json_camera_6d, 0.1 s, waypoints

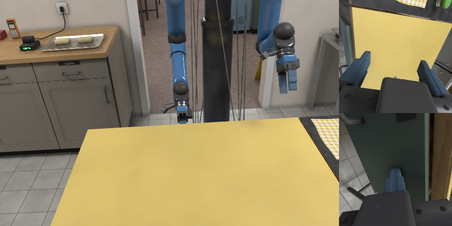R 64 98 1372, 4 94 -34, -6 -34 -94, 0. L 456 -93 1172, 5 100 -5, -5 -5 -100, 94. Base. Camera 1547, -7 -84 -54
{"right": {"position": [0.064, 0.098, 1.372], "rotation": [0.997, -0.060, -0.043, -0.061, -0.342, -0.938], "gripper": 0.000}, "left": {"position": [0.456, -0.093, 1.172], "rotation": [0.997, -0.055, -0.052, -0.055, -0.048, -0.997], "gripper": 0.094}, "base": [0.000, 0.000, 0.000]}

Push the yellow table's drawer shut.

{"right": {"position": [0.064, 0.113, 1.359], "rotation": [0.997, -0.061, -0.042, -0.062, -0.357, -0.932], "gripper": 0.000}, "left": {"position": [0.456, -0.092, 1.171], "rotation": [0.997, -0.056, -0.051, -0.053, -0.032, -0.998], "gripper": 0.094}, "base": [0.000, -0.001, 0.000]}
